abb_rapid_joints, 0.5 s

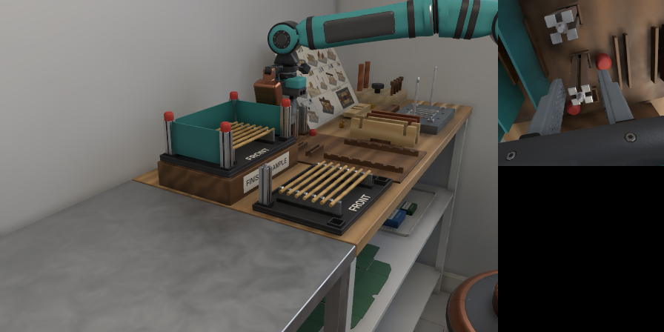R joints -26 14 85 0 80 -77, 732 324 84, 0 0 -100, -98 -21 0, 36. Base. Camera -117 1295 439, 67 -65 -36, -70 -71 -1
MoveAbsJ [-25.7,14.4,84.8,0.1,80.3,-76.5], vmax, fine, tool0;
g_MoveTo 36.2;
Set_base [0.0,0.0,0.0];

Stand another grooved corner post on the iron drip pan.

MoveAbsJ [-25.7,14.4,83.5,0.1,81.6,-76.5], vmax, fine, tool0;
g_MoveTo 0.2;
